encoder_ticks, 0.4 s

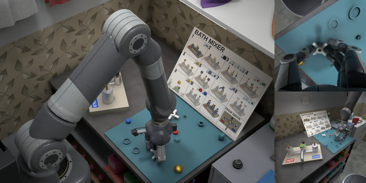R joints 8 42 4 122 -14 19 -59, 494 -31 34, 0 0 -100, 54 84 0, 47, tips 0 -37 176, 30 34 178, 0 34 178, -30 34 178. Torso joints 878. Base. Camera -219 -719 1343, 47 53 -71, 75 -66 0
2136,2524,2093,3435,1893,2268,1382,47,0,-37,176,30,34,178,0,34,178,-30,34,178,878,0,0,2048

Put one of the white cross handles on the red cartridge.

2136,2524,2093,3436,1894,2266,1382,28,0,-25,176,30,22,178,0,22,178,-30,22,178,878,0,0,2048
